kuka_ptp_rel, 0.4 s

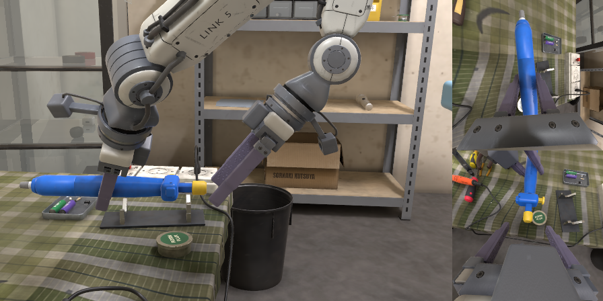R joints -22 41 127 24 -28 -7, 750 -47 547, 64 5 -77, 6 -100 -1, 80. L joints -11 67 63 52 31 159, 921 -42 533, 36 -49 -79, 6 -84 54, 31. Torso joints 387. Camera 696 609 780, 6 -96 -26, -100 -7 1

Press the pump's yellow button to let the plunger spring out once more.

R: PTP_REL {A1 1.68, A2 2.29, A3 -6.39, A4 1.09, A5 3.89, A6 -3.04}
L: GRIP(21.0)
